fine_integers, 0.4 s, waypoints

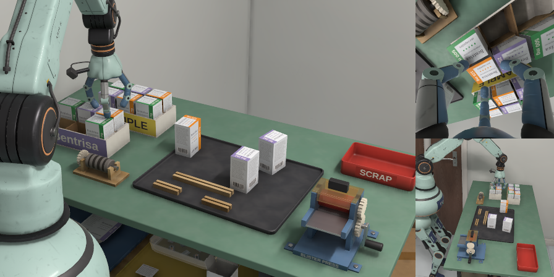R 520 232 110, 0 -1 -100, 85 53 0, 66, tips 0 -41 147, 35 20 147, -36 20 147. Base. Camera -675 -732 843, 77 43 -48, 49 -87 0
52016,23216,10952,15130,27435,-156,6569,0,-4074,14655,3536,2025,14662,-3568,2029,14682,0,0,0

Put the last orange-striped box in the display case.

52281,22230,13319,15526,27303,-106,6652,0,-4105,14659,3584,2056,14665,-3618,2071,14687,-21,4,3
